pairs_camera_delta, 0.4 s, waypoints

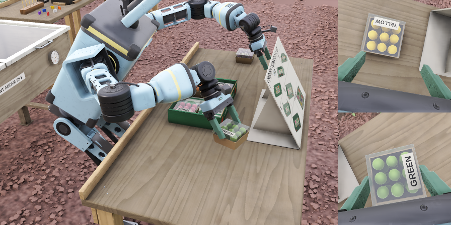R 203 54 1231, 46 88 11, -65 42 -63, 88. L 463 -239 1728, 48 81 33, -32 52 -79, 104. Base. Camera 1636, -4 -85 -53

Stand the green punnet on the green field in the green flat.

R: position x=-28 y=-52 z=+84 rotation rx=+0.1 ry=-4.6 rz=-2.6 grip=-3 | L: position x=+38 y=+9 z=+32 rotation rx=-2.2 ry=+2.8 rz=-5.0 | base forward=+0 left=+0 turn_left=+0.0
